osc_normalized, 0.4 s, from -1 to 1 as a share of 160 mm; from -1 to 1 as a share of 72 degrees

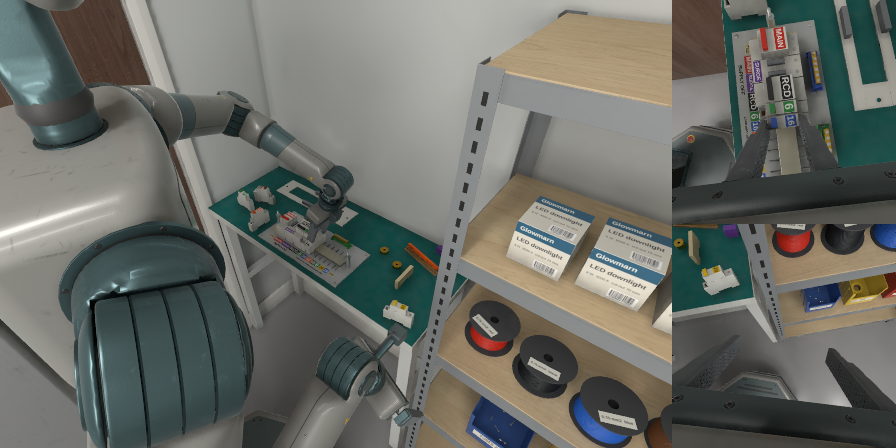R 372 -162 133, 46 12 -88, 3 -99 -12, 128. L 470 385 71, -12 36 -92, 94 33 0, 43. Base. Camera 122 -442 883, 34 67 -66, 87 -49 -5

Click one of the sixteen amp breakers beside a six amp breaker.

[-0.002, -0.005, 0.000, 0.000, 0.000, 0.000, -1.00, 0.000, -0.002, -0.041, -0.001, 0.005, 0.001, 0.51, 0.000, 0.000, 0.000]
